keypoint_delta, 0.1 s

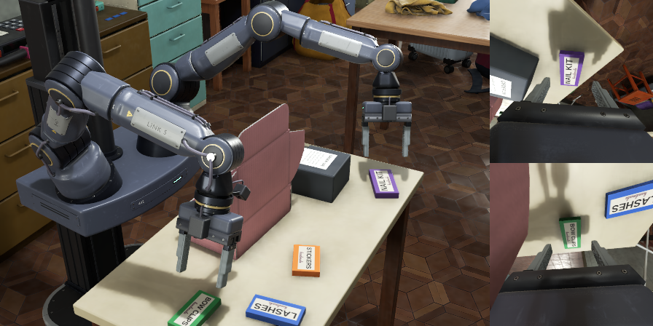R -94 732 874, -19 93 -31, 85 -1 -52, 78. L 326 734 1313, -2 92 -39, 100 0 -3, 83. Base. Camera 1594, -1 50 87, 100 2 0

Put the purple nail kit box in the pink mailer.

R500500500 L500502499 B500500500
